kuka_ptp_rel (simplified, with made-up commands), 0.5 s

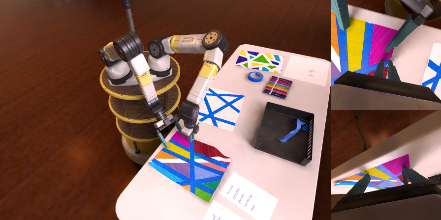R joints -26 60 2 127 9 -50 -13, 564 123 18, 64 33 -69, -46 89 0, 110. L joints 40 63 48 104 -74 59 92, 573 217 15, -7 7 -99, -68 73 10, 14. Camera 1220 3 929, -71 9 -70, 19 98 -7

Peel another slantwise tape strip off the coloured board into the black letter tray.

L: PTP_REL {A1 0.06, A2 -0.30, A3 0.06, A4 0.18, A5 0.20, A6 0.01, A7 0.16}
L: GRIP(6.7)
